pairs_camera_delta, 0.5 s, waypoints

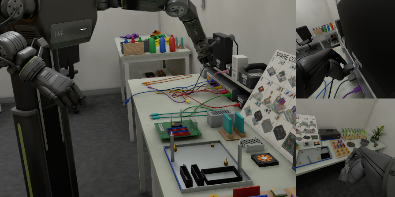R -173 15 841, 36 69 63, 78 15 -61, 8, tips 15 25 91, 15 55 92, 5 36 62, -8 34 56, -18 33 50. L 328 -169 1777, 50 79 35, 14 33 -93, 3, tips 10 -32 103, 13 -57 104, 5 -38 52, -9 -36 47, -18 -35 43. Base. Camera 519, -6 -95 -30

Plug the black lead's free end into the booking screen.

R: position x=+0 y=+0 z=+0 rotation rx=+0.1 ry=+0.0 rz=+0.0 grip=+1 index index_x=+0 index_y=+0 index_z=+0 middle middle_x=+0 middle_y=+0 middle_z=+0 ring ring_x=+0 ring_y=+0 ring_z=+0 little little_x=+1 little_y=-1 little_z=+0 | L: position x=+0 y=+0 z=+0 grip=-3 thumb thumb_x=+7 thumb_y=-33 thumb_z=-21 index index_x=+13 index_y=+51 index_z=-40 middle middle_x=+0 middle_y=+0 middle_z=+0 ring ring_x=+0 ring_y=+0 ring_z=+0 little little_x=+1 little_y=+1 little_z=+1
